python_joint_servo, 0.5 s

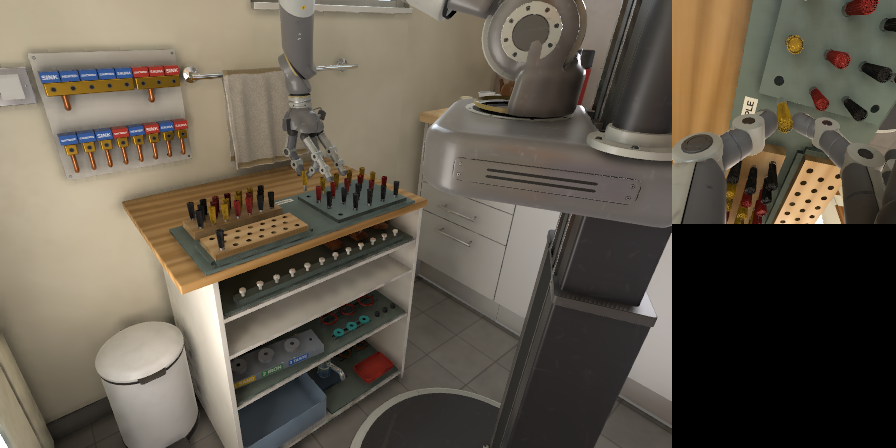R joints 3 62 -39 88 29 58 121, 581 -296 111, -5 1 -100, -97 25 5, 12, tips 0 -18 176, 30 116 164, 0 17 178, -30 116 164. Torso joints 869. Base. Camera 63 660 485, 36 -82 -45, -91 -40 1
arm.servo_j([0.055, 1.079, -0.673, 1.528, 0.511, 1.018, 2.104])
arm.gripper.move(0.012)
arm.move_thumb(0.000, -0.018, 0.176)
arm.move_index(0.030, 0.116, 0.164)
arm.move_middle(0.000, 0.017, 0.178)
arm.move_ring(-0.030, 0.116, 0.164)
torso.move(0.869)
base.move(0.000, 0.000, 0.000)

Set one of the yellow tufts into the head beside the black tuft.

arm.servo_j([-0.195, 1.009, -0.710, 1.706, 0.601, 0.969, 2.339])
arm.gripper.move(0.000)
arm.move_thumb(0.000, -0.015, 0.174)
arm.move_index(0.030, 0.111, 0.167)
arm.move_middle(0.000, 0.012, 0.176)
arm.move_ring(-0.030, 0.111, 0.167)
